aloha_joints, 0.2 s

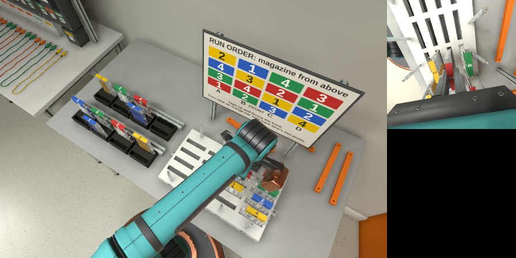R joints 12 -21 116 0 85 74, 433 -78 164, 0 0 -100, 100 7 0, 13. Base. Camera 154 -116 905, 37 31 -88, 59 -81 -3
[0.206, -0.367, 2.026, 0.000, 1.481, 1.299, 0.12, 0.000, 0.000, 0.000]

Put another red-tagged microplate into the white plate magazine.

[0.202, -0.366, 2.030, 0.001, 1.475, 1.303, 0.00, 0.000, 0.000, 0.000]
